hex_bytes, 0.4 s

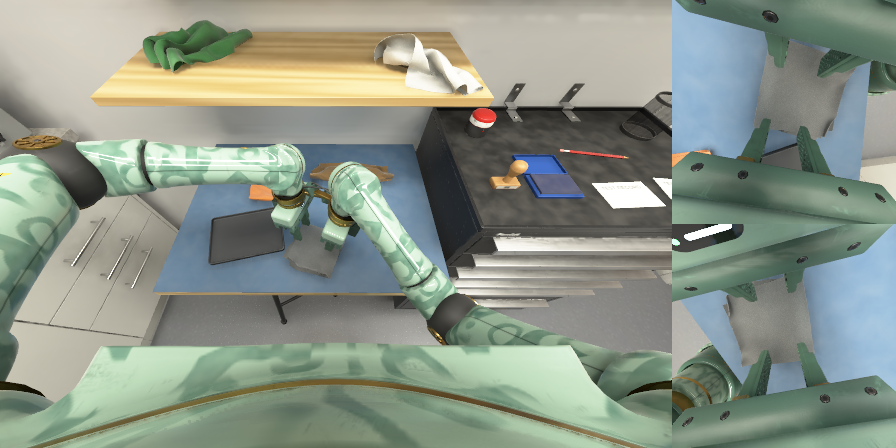R -9 500 268, -19 98 4, 34 2 94, 38. L -89 502 299, 6 100 -4, -35 -2 -94, 38. Base. Head 0 58. Camera 1382, 0 85 53, 100 0 0

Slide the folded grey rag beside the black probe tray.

7F096D8358527FF80DA887FC6938367A28007F8A73800800800800800
